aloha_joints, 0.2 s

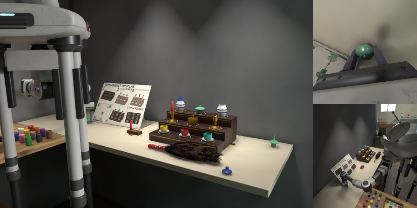R joints -33 86 97 93 95 83 116, 767 -123 27, 0 0 -100, -6 100 0, 47. Torso joints 645. Base. Camera -1063 -285 485, 96 -18 -20, -18 -98 -2
[-0.582, 1.501, 1.696, 1.622, 1.650, 1.454, 2.032, 0.43, 0.645, 0.000, 0.000, 0.000]

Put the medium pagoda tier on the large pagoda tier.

[-0.582, 1.501, 1.695, 1.622, 1.650, 1.454, 2.032, 0.34, 0.645, 0.000, 0.000, 0.000]
